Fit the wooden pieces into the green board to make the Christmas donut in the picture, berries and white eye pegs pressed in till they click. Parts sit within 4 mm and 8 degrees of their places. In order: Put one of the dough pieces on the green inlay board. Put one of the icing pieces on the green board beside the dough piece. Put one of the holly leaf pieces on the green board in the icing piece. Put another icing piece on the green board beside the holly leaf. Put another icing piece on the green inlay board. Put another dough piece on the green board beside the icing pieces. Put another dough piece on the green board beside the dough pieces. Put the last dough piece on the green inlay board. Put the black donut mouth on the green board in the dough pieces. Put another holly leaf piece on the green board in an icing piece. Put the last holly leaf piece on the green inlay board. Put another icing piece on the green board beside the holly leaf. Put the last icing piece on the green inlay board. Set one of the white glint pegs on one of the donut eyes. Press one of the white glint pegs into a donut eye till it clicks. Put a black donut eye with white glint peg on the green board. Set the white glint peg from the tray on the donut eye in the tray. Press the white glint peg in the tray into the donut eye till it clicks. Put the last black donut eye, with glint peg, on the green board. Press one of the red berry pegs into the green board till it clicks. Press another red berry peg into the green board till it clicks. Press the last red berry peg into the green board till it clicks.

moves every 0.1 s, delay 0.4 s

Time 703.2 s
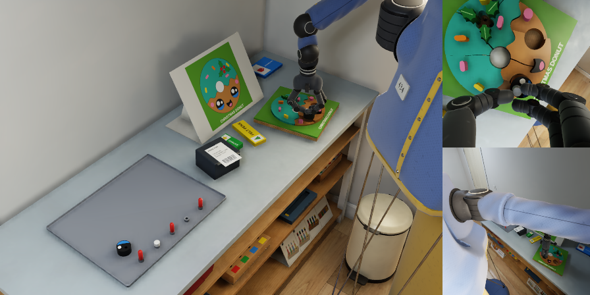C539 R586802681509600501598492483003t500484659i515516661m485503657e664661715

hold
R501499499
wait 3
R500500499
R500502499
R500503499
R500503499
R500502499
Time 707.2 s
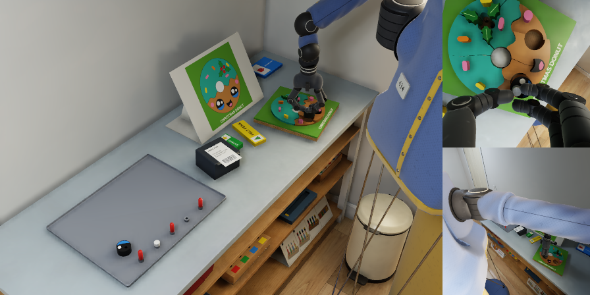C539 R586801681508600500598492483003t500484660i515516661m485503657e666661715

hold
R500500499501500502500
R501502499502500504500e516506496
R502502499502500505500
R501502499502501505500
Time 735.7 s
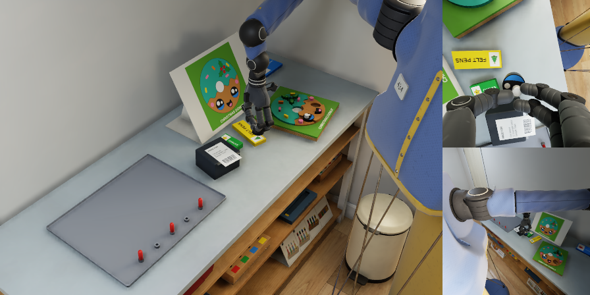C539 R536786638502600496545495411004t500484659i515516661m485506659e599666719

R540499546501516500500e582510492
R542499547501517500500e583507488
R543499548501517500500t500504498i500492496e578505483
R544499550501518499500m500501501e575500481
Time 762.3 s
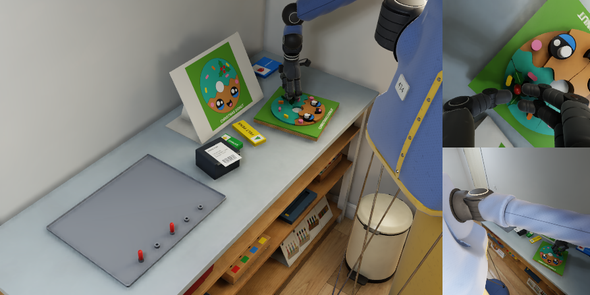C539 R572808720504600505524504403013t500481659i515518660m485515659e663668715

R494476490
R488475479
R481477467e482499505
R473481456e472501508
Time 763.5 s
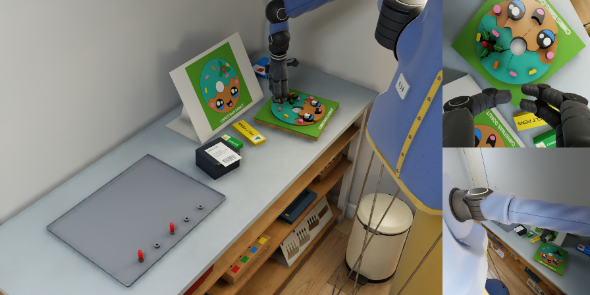C539 R552792686503600505524504403014t500481659i515517660m485517660e638667720

R466498441
R467498441499500501500
R467498441
R468499441
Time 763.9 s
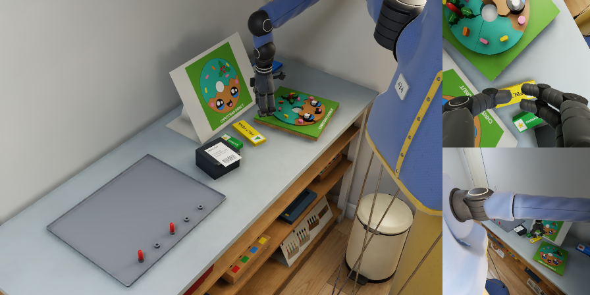C539 R537792661503600504524503403014t500481659i515517660m485517660e607666720

R467498441498500500500e430494474
R466498441e431493468
R466498442e435494466
R467499441499500501500e439498463
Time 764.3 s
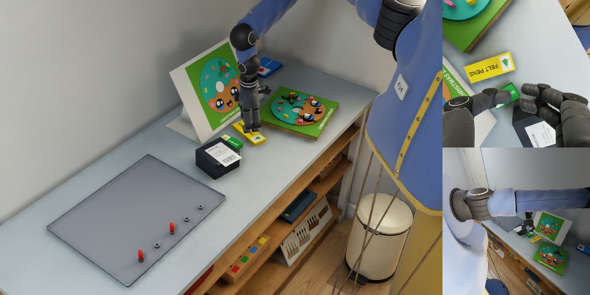C539 R522792637502600503524503403014t500481659i515517660m485517660e574664712

R467499441
R467498441499500501500
R466497441e449498456
R466498441498500501500e453497454
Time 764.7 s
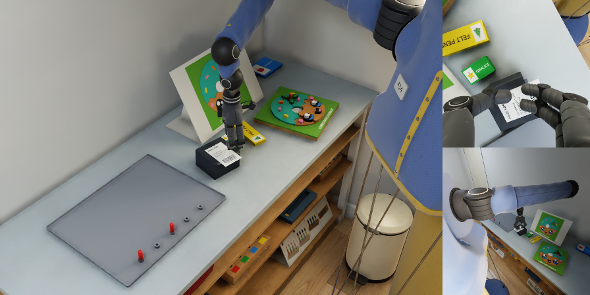C539 R507792613503600502524501403014t500481659i515517660m485517660e544661696

R467498442e457500452
R467498441e459501450
R467498442499500501500e462502449
R466501441
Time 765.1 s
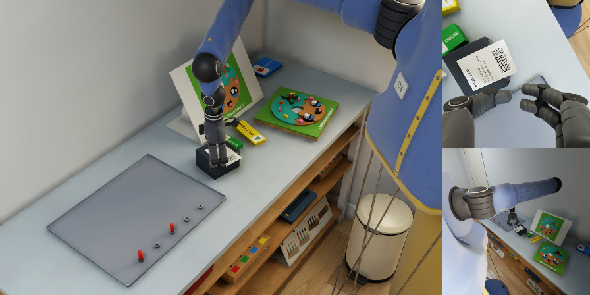C539 R492792588502600501523500403014t500481659i515517660m485517660e521660676

R468503443499500501500
R470506446e474508451
R472509451498500501500e479508456
R478513461
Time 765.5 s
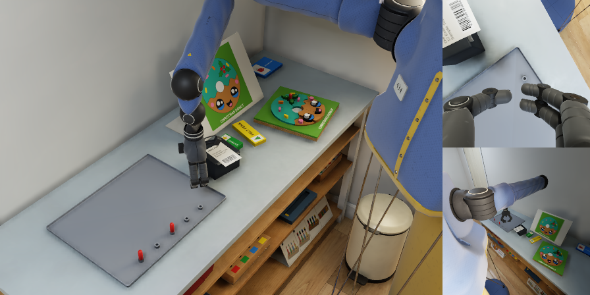C539 R477792564502600500523499403014t500481659i515517660m485517660e504661653

R485516472
R491516483
R496513492500500502500
R500508498
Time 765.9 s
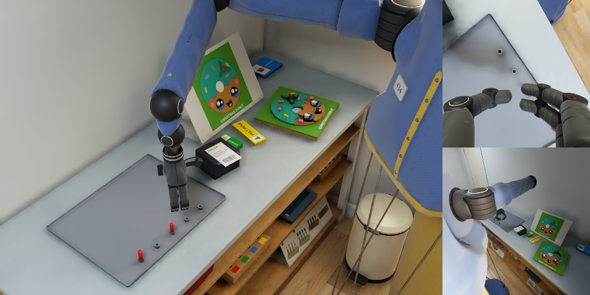C539 R464796542502600498523498403014t500481659i515517660m485517660e494664634

hold
hold
hold
hold
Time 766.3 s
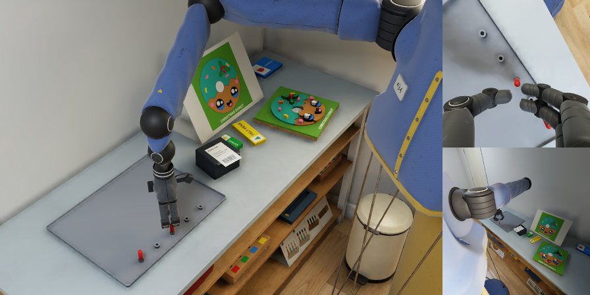C539 R460803536501600498523498403014t500481659i515517660m485517660e492668628

R502498499
R503498500
hold
hold
hold
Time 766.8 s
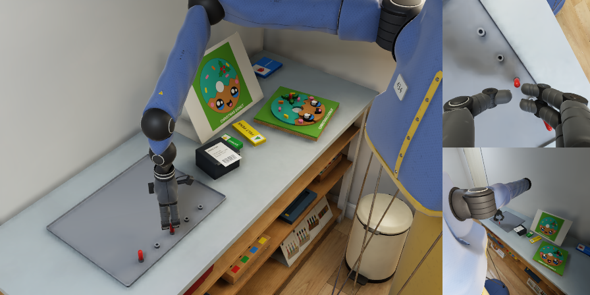C539 R460803536500600498523498403014t500481659i515517660m485517660e492668628

hold
hold
hold
R501504498
R501509498
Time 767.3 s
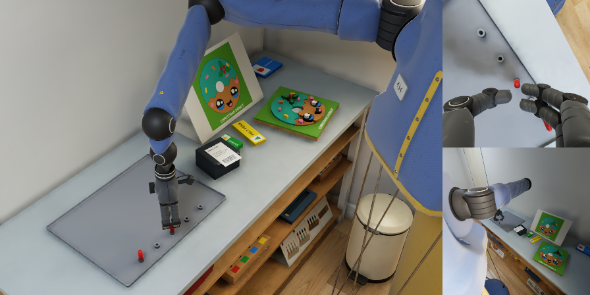C539 R461803536500600498523498403014t500481659i515517660m485517660e492668628

R502510498
R502509499
R502508499
R501506500
R501503500
hold
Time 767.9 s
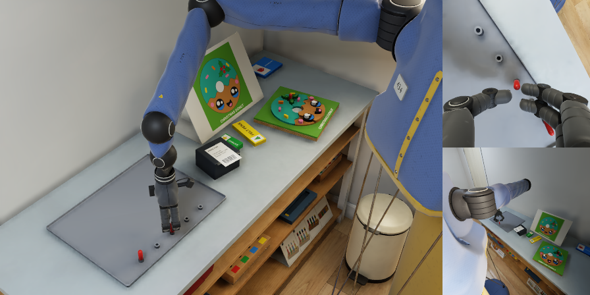C539 R461806535500600498523498403014t500481659i515517660m485517660e492671627

hold
R501498499t500504500i500496500m500496500
Rt500505500i500495500m500495500
Rt500505500i500495500
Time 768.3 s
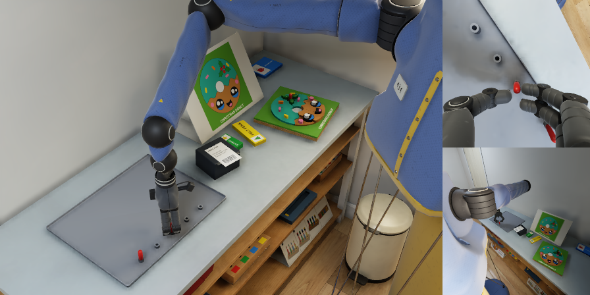C539 R461809536500600498523498403014t500481659i515517660m485517660e492673627

Rt500504500i500495500m500495500
Rt500499500i500499500m500495500
Rm500495500
Rt500501499i500498499m500501500
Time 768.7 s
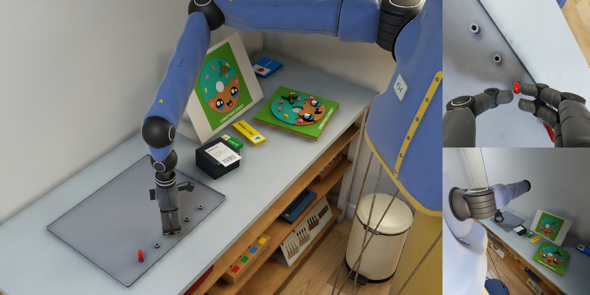C539 R461809535500600498523498403006t500485659i515514660m485513660e492673627

Rt500504498i500496498m500500499
Rt500505498i500495498m500499499
hold
Ri500494497m500498499
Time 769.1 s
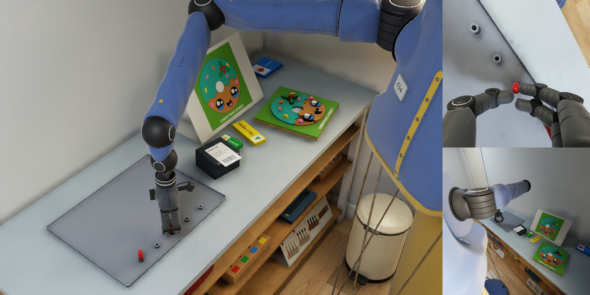C539 R461809535500600498523498403004t500485659i515513661m485508660e492673627

R501495499t500505497
R501492499e499496499
R501488500e499492500
R502486500
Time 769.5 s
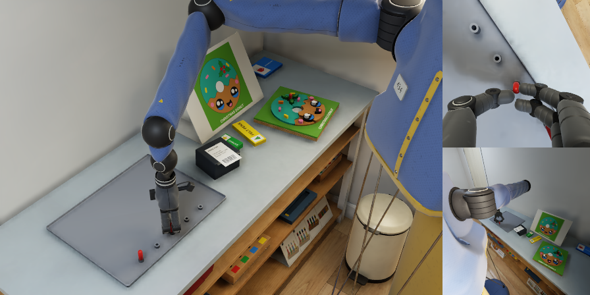C539 R461809535500600498523498403002t500486659i515513661m485508659e492673627

R502485500
R501488499
R500492499
hold
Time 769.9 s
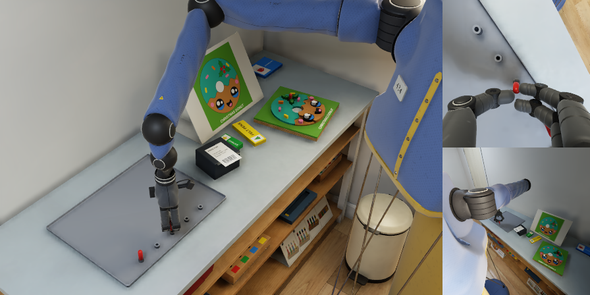C539 R461805536500600498523498403002t500486659i515514661m485508659e492669628

hold
hold
R502491500
R503482502
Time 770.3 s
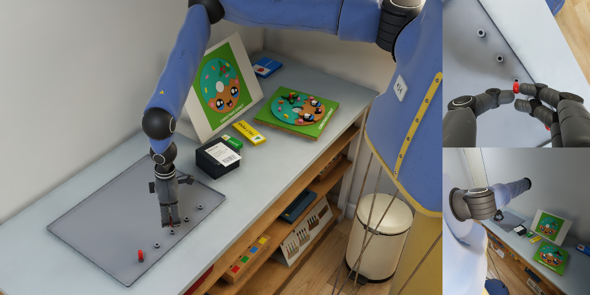C539 R461802536500600498523498403002t500486659i515514661m485508659e492668628

R507474508
R513471516
R519471528500497500500e513483533
R526475539500494499500e519483542
R532481548501491499500e524487549
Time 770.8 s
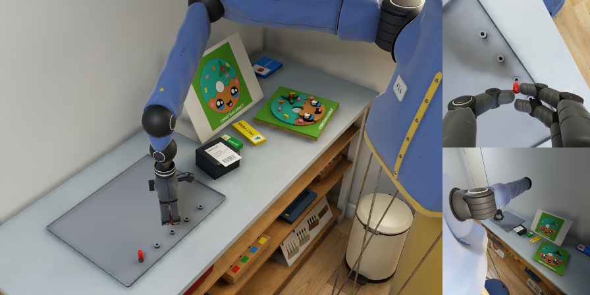C539 R461798536500600498523498403002t500486659i515514661m485508659e493665631

R535487552501490499500e528492550
R536493553501490499500e532497552
R537497555501490499500e536497553
R536499555501490500500
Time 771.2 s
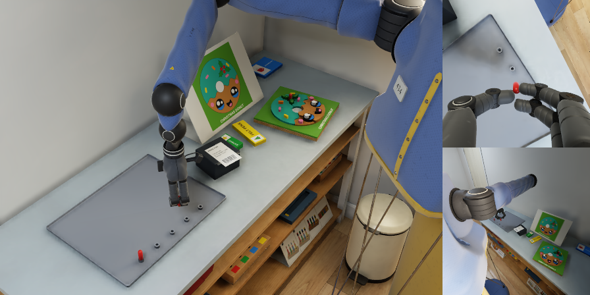C539 R470787550500600498529498404002t500486659i515514661m485507659e501658648

R535496554501491500500
R538499555501491499500
R537499554501491499500
R537499554501491499500e555503548
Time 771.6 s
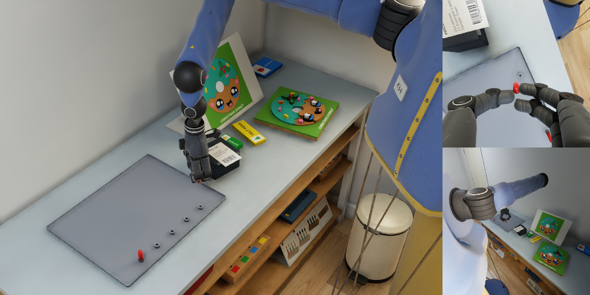C539 R485785572500600499543499410002t500486659i515514661m485507659e516656670

R536499554501492500500e560504546
R536498554501492500500e565506544
R536499555501491500500e571510543
R535498553501491500500e571509537
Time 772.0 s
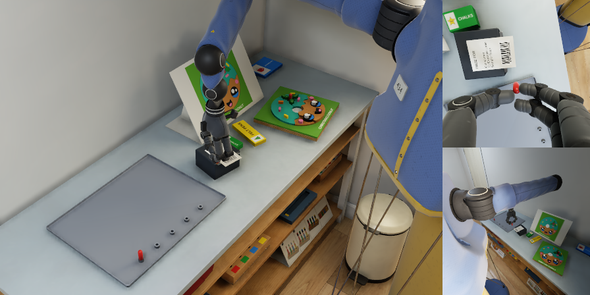C539 R500784596500600499555499416002t500486659i515514661m485507659e537658691

R536499552501492500500
R534499550501492500500
R534499551501492500500
R534498552501491500500
